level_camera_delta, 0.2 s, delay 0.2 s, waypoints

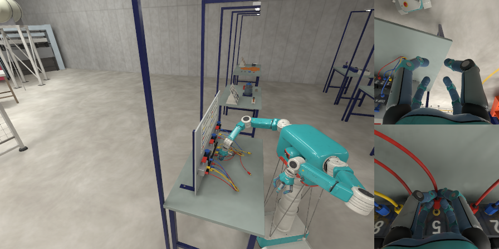R 298 1159 1400, -25 96 9, -88 -19 -43, 12, tips 0 -8 123, 9 0 123, 0 18 123, -16 0 122. L 556 910 802, -21 98 2, 65 15 -75, 44, tips 0 28 123, 29 0 123, 0 -29 123, -29 0 123. Base. Camera 1230, -1 48 88, 100 2 0

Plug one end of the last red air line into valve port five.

R488498506496497493489t500522485i470500475m500469479r529500479 L500500500500500500501t500500500i500500500m500500500r500500500 B500500500
